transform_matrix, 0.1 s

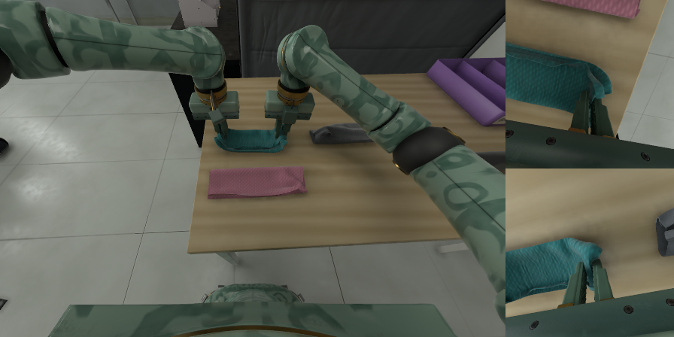R 574 -82 37, 0 5 -100, -1 -100 -5, 11. L 575 86 36, 1 -3 -100, -1 100 -3, 5. Base. Head 0 57. Camera 221 0 400, 54 0 -84, 0 -100 0
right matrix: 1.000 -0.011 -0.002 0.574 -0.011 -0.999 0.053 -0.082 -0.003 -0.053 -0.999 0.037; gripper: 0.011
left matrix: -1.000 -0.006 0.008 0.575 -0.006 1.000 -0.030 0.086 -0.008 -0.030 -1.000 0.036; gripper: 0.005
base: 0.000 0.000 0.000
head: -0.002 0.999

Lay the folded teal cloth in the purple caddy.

right matrix: 1.000 -0.002 -0.004 0.574 -0.002 -0.999 0.053 -0.082 -0.004 -0.053 -0.999 0.070; gripper: 0.006
left matrix: -1.000 -0.006 0.006 0.575 -0.006 1.000 -0.030 0.086 -0.006 -0.030 -1.000 0.069; gripper: 0.000
head: -0.005 0.998
